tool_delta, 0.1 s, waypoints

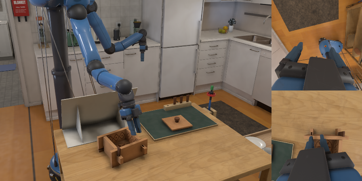R 5 658 1038, 26 92 -29, -72 -2 -69, 24. L 62 623 2193, 0 100 0, -1 0 -100, 94. Base. Camera 809, 0 39 92, 100 -1 0

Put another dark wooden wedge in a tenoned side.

R498441496503502487500 L500499500 B500500500
